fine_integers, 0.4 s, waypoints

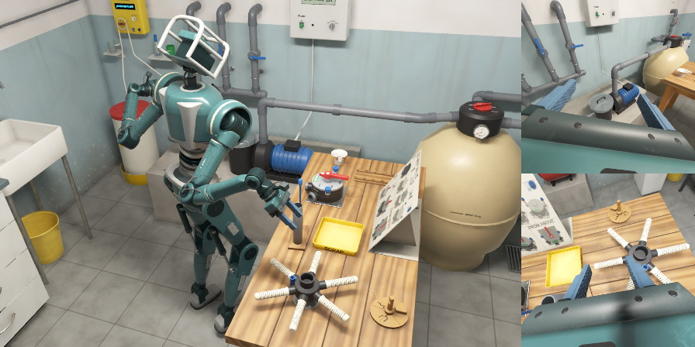R 18 -613 1044, 34 -61 -72, -87 -50 0, 62. L 213 535 1144, 97 -11 -20, -16 -94 -29, 110. Base. Camera -832 -1500 2058, 52 65 -55, 77 -64 -4
1821,-61280,104417,22533,-13068,9108,6210,21286,53535,114393,-22978,4739,-19100,11000,0,0,0

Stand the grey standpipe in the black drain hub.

1871,-61214,104465,22527,-13062,9103,6210,21340,53605,114335,-22990,4731,-19100,11000,1900,3461,28
